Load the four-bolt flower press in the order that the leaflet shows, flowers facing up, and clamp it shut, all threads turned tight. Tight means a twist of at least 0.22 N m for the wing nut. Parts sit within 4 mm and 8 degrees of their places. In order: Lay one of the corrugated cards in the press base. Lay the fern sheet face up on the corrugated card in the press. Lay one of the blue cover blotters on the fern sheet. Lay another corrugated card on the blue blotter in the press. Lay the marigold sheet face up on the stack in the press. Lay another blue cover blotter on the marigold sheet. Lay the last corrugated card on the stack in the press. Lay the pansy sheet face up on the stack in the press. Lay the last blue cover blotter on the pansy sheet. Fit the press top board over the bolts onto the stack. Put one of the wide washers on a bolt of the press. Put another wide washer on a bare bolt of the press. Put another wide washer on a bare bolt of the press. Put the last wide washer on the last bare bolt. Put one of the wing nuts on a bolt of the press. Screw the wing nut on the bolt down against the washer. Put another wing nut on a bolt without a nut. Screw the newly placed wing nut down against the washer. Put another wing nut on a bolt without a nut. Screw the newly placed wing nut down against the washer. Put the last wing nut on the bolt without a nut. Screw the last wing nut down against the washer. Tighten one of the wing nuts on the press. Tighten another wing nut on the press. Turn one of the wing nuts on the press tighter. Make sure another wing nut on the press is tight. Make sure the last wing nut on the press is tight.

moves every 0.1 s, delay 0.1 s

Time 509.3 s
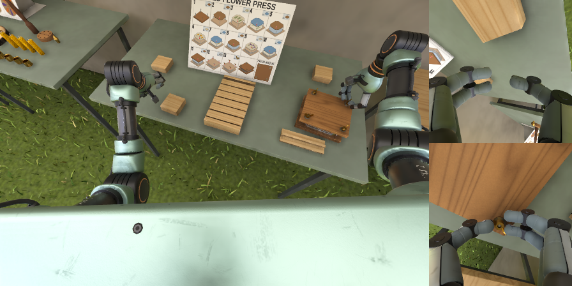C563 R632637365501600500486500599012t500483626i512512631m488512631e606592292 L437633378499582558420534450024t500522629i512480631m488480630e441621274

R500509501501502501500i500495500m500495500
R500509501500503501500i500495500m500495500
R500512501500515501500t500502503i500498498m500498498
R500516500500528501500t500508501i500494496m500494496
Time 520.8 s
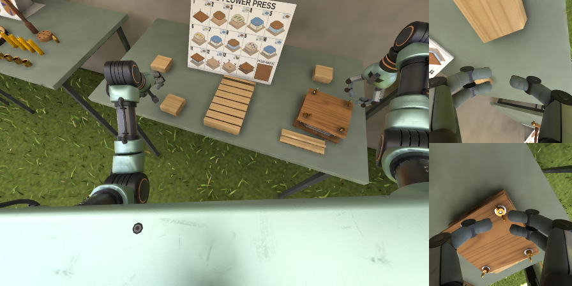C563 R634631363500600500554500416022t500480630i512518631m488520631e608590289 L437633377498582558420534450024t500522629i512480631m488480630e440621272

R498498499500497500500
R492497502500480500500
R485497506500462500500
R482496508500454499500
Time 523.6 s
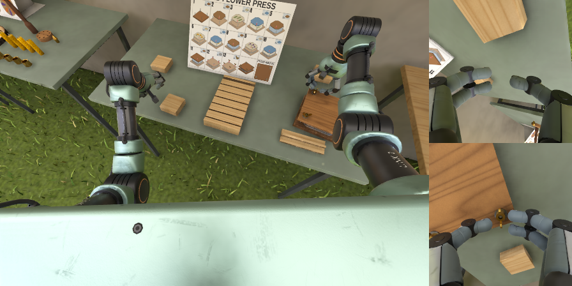C563 R605636379500600500429500570021t500480630i512518631m488518631e588593302 L437633377498582558420534450024t500522629i512480631m488480630e440621272

R500506499
hold
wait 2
Rt500505500i500495500m500495500
hold
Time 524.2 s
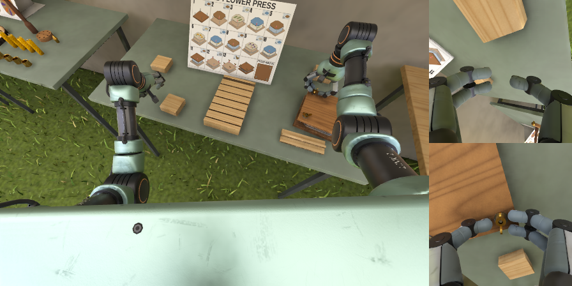C563 R605639379500600500428500570021t500480630i512518631m488518631e588594301 L437633377498582558420534450024t500522629i512480631m488480630e440621272

R499499499500501499500i500495500m500495500
R499499499500502499500t500503500i500495500m500495500
R499499499500502500500t500503500i500495500m500495500
Rt500503500i500495500m500495500
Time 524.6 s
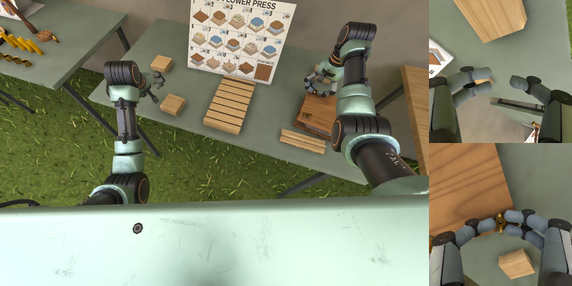C563 R605639379501600500429500571011t500485630i512513631m488513631e588594301 L437633377498582558420534450024t500522629i512480631m488480630e440621272

R499498499500501500500t500498500i500495500m500495500
R499499499500504500500i500499500m500495500
R500502499500516500500t500504497i500498498m500498498
R500505498500528500500t500511494i500494496m500494496
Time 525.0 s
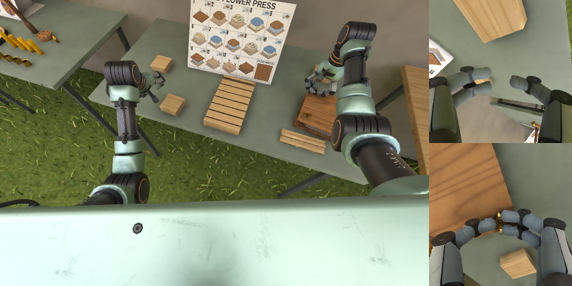C563 R604639379500600500432500573007t500484630i512508631m488508631e588593301 L437633377498582558420534450024t500522629i512480631m488480630e440621272

R500505498500534500500t500516491i500490494m500490493
R500504498500533500500t500516490i500490494m500487492
R500504498500521500500m500484491
R501504499500509500500t500516490i500496498m500482490
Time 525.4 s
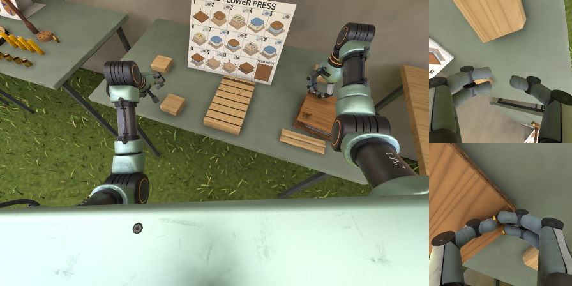C563 R605640379501600500470500595004t500486629i512504627m488512631e588594302 L437633377499582558420534450024t500522629i512480631m488480630e441621273

Ri500497499
Rm500481489
R501504499500503501500
R501505498500513501500
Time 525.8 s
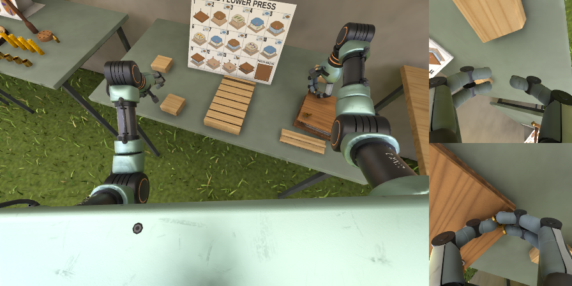C563 R605640379501600501476500597004t500486629i512503627m488513631e588594302 L437633377499582558420534450024t500522629i512480631m488480630e441621273

R501506498500522501500
R501507498500518500500i500498500
hold
hold
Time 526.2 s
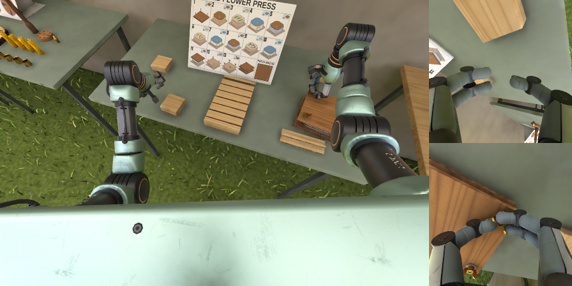C563 R605640379501600501496499600004t500487629i512502627m488514631e588594302 L437633378499582558420534450024t500522629i512480631m488480630e441621273

R501506498499508501500
R501506498499514501500i500500501m500480488
R501506498500511501500
hold
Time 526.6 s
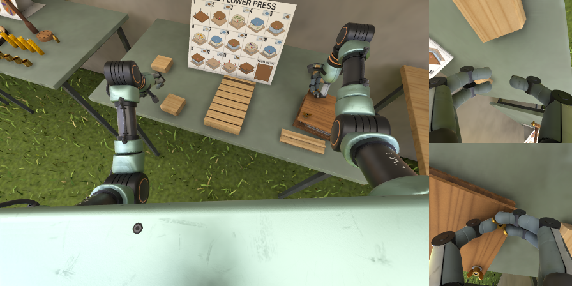C563 R605640379501600500507500600004t500487629i512502627m488514631e588594302 L437633378499582558420534450024t500522629i512480631m488480630e441621273

hold
R501506499499509500500
R501506499499515500500i500501502
R501506499500512500500
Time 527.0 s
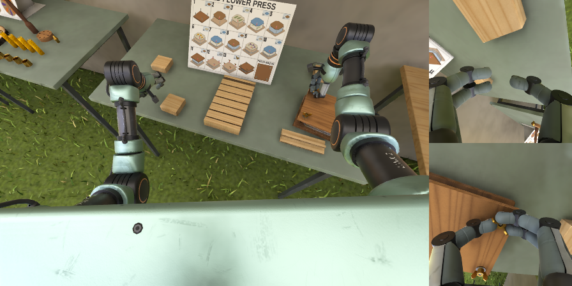C563 R604640379501600500514500599004t500487629i512502627m488514631e588594302 L437633378499582558420534450024t500522629i512480631m488480630e441621273

hold
hold
R502506499500509501500
R502506499500515501500
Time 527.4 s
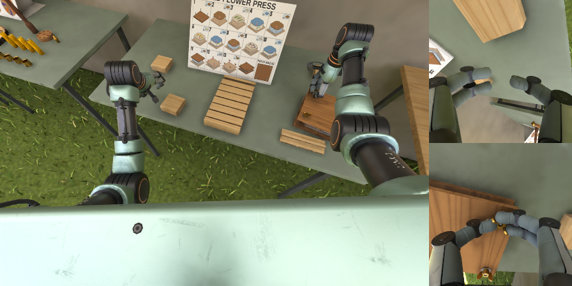C563 R604640379501600500521499598004t500487629i512502628m488514631e588594302 L437633378499582558420534450024t500522629i512480631m488480630e441621273

R502506499500512501500i500502503m500479487
hold
hold
Rt500512493i500502502m500484491
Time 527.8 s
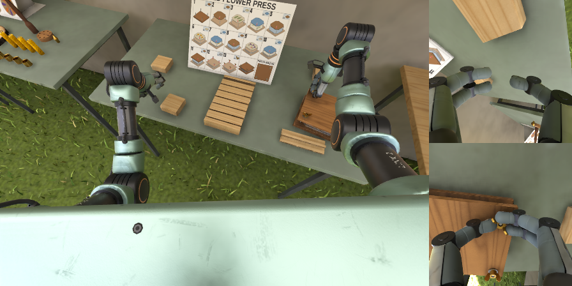C563 R605640379500600500532500595004t500487629i512501628m488514631e588593302 L437633378499582558420534450024t500522629i512480631m488480630e441621273

R501505498t500504498i500501501m500494498
R501504498t500499500i500501500m500500501
R502502498t500498500i500502500m500501500
R501493498500498500500t500497500i500504501m500502500
R501483498500494500500t500496500i500506501m500503499
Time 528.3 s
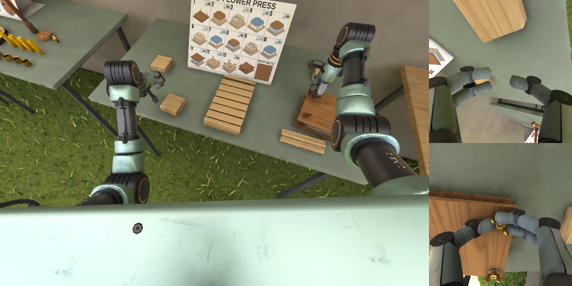C563 R604640379500600500533500594006t500485629i512501627m488516632e588593302 L437633377499582558420534450024t500522629i512480631m488480630e441621273

R501476498500492500500t500494501i500515502m500505499
R500476498500492500500t500497501m500503499
R499484498i500510502m500500499
Ri500505501m500498500
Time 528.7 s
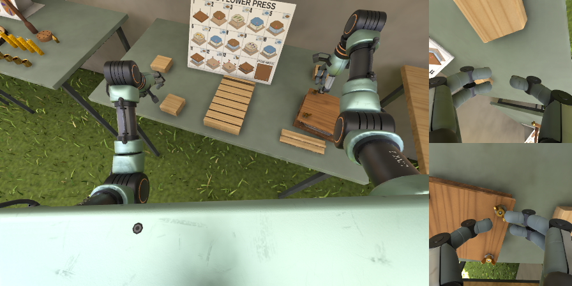C563 R605632379500600500523500597020t500480629i512513629m488520631e588592302 L437633377498582558420534450024t500522629i512480631m488480630e440621272

R499499499
Rm500499500
R499496500
R496483506
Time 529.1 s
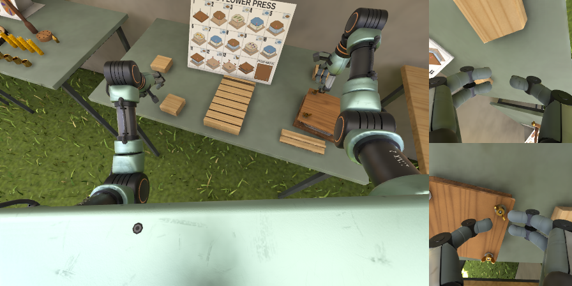C563 R605631379500600500522500598021t500480630i512518630m488519631e588591302 L437633377498582558420534450024t500522629i512480631m488480630e440621272

R493470513
R492464516
R493465515
R495477508
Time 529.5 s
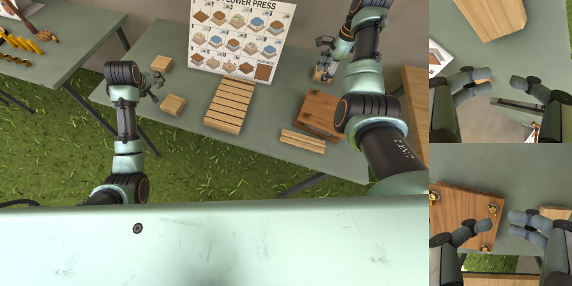C563 R602618385500600500522500598021t500480630i512518630m488519631e586583308 L437633377498582558420534450024t500522629i512480631m488480630e441621272

R498492501
hold
hold
R500499499
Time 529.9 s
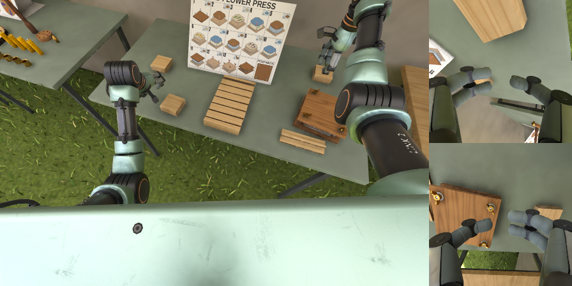C563 R601615386500600500522500598021t500480630i512518630m488519631e584578311 L437633377498582558420534450024t500522629i512480631m488480630e440621272

hold
R501508495500492500500
R504526488500477500500
R506539483500467500500
R506542481500464500500
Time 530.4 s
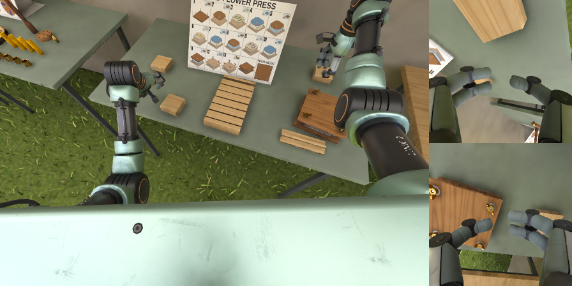C563 R602620384500600500506500600021t500480630i512518630m488519631e586582309 L437633377499582558420534450024t500522629i512480631m488480630e441621272

R504532485500473500500
R502515492500486500500
R500501498
hold
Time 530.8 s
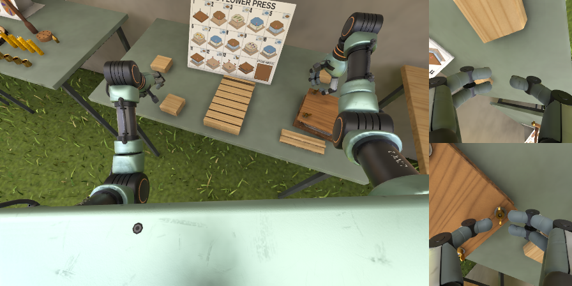C563 R604634379500600500468500595021t500480630i512518630m488519631e588592302 L437633377498582558420534450024t500522629i512480631m488480630e440621272

hold
R500505498
R500510498500499500500
R500512498
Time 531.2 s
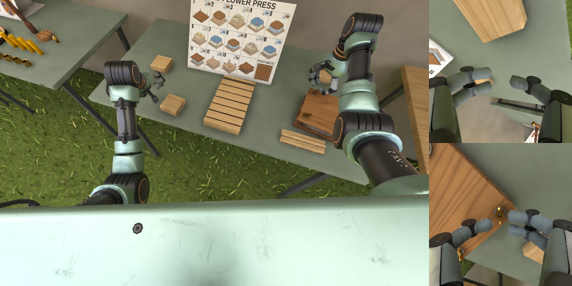C563 R604634379500600500468500595021t500480630i512518630m488519631e588592302 L437633377498582558420534450024t500522629i512480631m488480630e440621272

R499511499
R499506499
hold
hold
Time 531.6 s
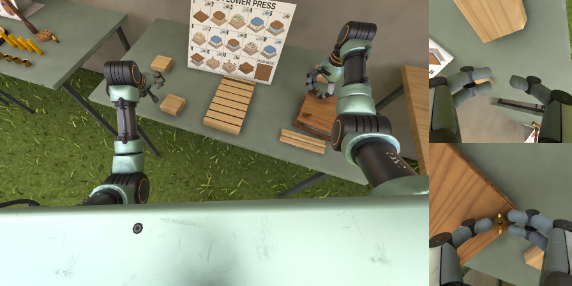C563 R604639379500600500467500594021t500480630i512518630m488519631e588593302 L437633377498582558420534450024t500522629i512480631m488480630e440621272

R500499499500501500500t500504500i500496501m500496500
R500499499t500505500m500495500
R499498499500501500500t500505500i500495500m500495500
R499498499501502500500t500504500i500495500m500495500
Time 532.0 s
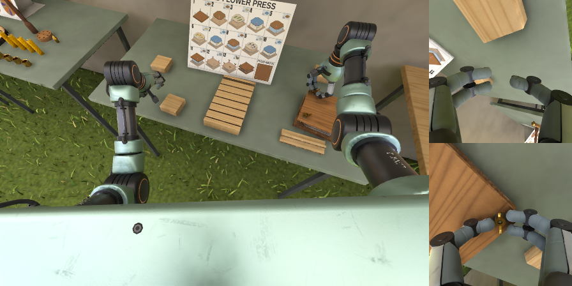C563 R605639379500600500468500595014t500484630i512515631m488515631e588593302 L437633377498582558420534450024t500522629i512480631m488480630e440621272

Rt500498500i500495500m500495500
R499499499500501500500i500495500m500495500
R499499499500501500500i500495500m500495500
R500499499500504500500i500495500m500495500
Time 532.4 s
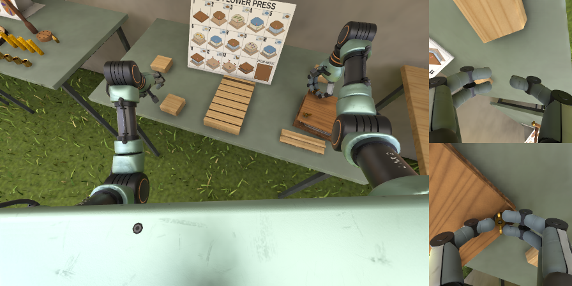C563 R604639379500600500470500595009t500483630i512509631m488510631e588593302 L437633377498582558420534450024t500522629i512480631m488480630e440621272

R500502498500516500500t500501500i500498500m500498500
R500504498500529499500t500506498i500497498m500497498
R500504498500535500500t500512494i500494495m500493495
R500503498500532500500t500516490i500490493m500487492
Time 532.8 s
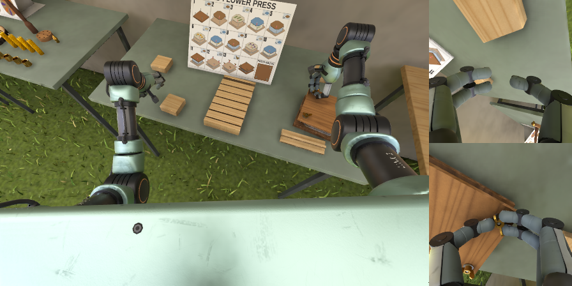C563 R605640379500600500493500600007t500484630i512506630m488508631e588593301 L437633377499582558420534450024t500522629i512480631m488480630e441621272

R500502498500520500500t500516490m500485491
R500502498500508500500i500494497m500482490
R501502498i500497499
Rt500516490m500481489
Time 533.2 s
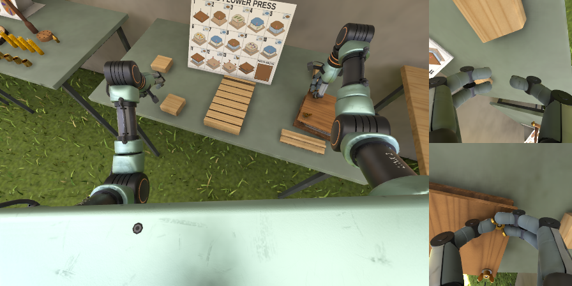C563 R604640379501600501523499597004t500485629i512501627m488511631e588594302 L437633377499582558420534450024t500522629i512480631m488480630e441621272

R501502498499504500500i500497500
R501503497499516500500
R500504497500527500500
R501504497500521501500t500515491i500496497m500481490
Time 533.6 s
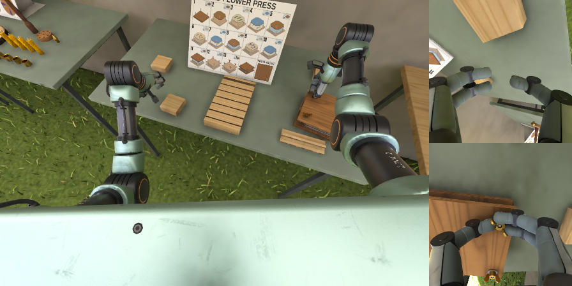C563 R604640379501600500537500593003t500486629i512499627m488513631e587593302 L437633377499582558420534450024t500522629i512480631m488480630e441621272

hold
Ri500496496m500479488
R500504497
R500504497500503500500
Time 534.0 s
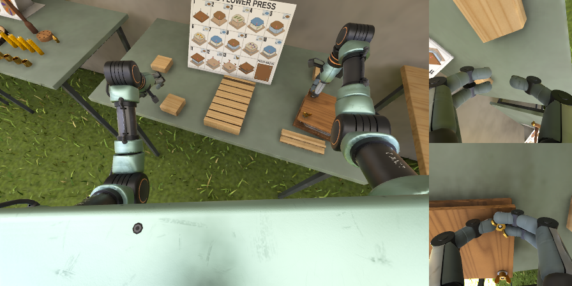C563 R604640379500600500548500588003t500486629i512499627m488512631e588593302 L437633377499582558420534450024t500522629i512480631m488480630e441621272

R501504497500509500500
R502504497500514500500
R502504496500511500500
hold
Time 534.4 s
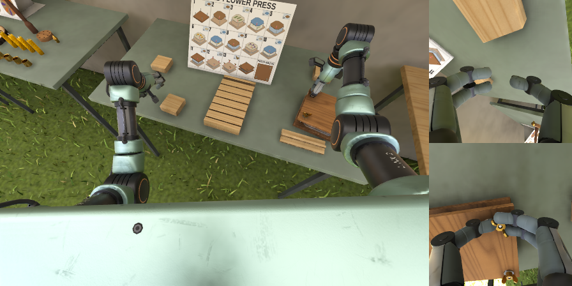C563 R605640379500600501559499581003t500486629i512500627m488512631e588593302 L437633377499582558420534450024t500522629i512480631m488480630e441621272

R502504496499502500500
hold
hold
R502504496500511500500
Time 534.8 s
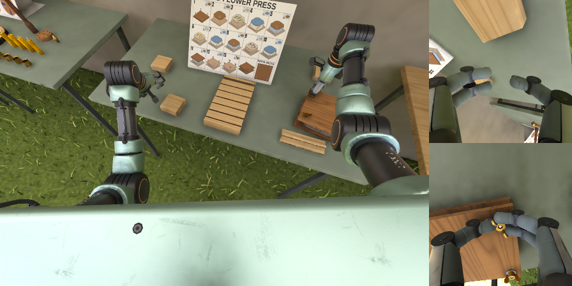C563 R605640379500600500560500580002t500486629i512500627m488512631e588593302 L437633377499582558420534450024t500522629i512480631m488480630e441621272

R502504496500520500500
R502504496500515500500
R501504496500507500500t500514492i500495496m500481490
Rm500480489
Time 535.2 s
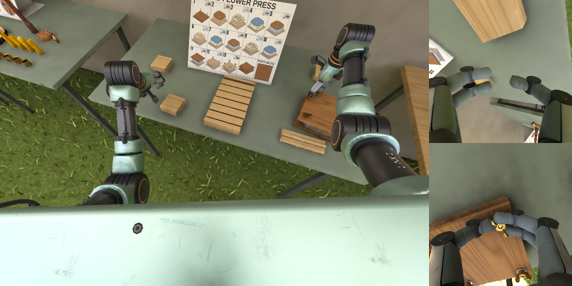C563 R605640379501600501574499567003t500486628i512500627m488512631e588593302 L437633377499582558420534450024t500522629i512480631m488480630e441621272

hold
R501504496499502500500
R501504496499510500500
R501504496500517500500
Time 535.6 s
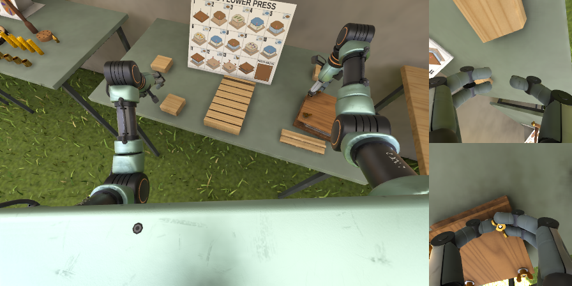C563 R605640379501600500576499565002t500486628i512500627m488512631e588593302 L437633377499582558420534450024t500522629i512480631m488480630e441621272

R501504496500513501500
R501504496500506501500m500481489
Rm500479488
hold
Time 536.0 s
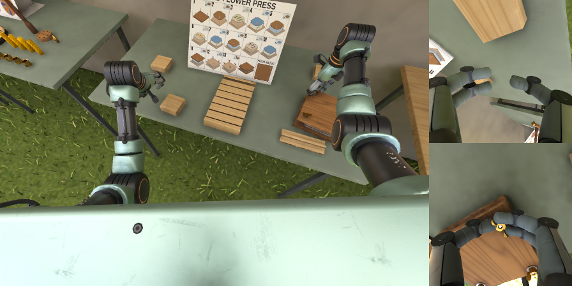C563 R605640379500600500584500554002t500486628i512500627m488512631e588593302 L437633377499582558420534450024t500522629i512480631m488480630e441621272

R501504496500503500500
R501504496500510500500
R501504495499515500500
R501504496499512500500i500494495m500481489
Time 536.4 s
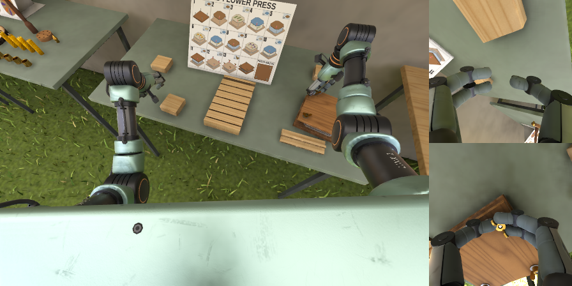C563 R605640379500600501588500547003t500486629i512499627m488513631e588593301 L437633377499582558420534450024t500522629i512480631m488480630e441621272

R500504496
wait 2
R500503496t500507497i500497498m500489495
R500502496t500501500i500499500m500499500
Rt500498500i500502500m500501500
R500499496500501500500t500497500i500503500m500502500
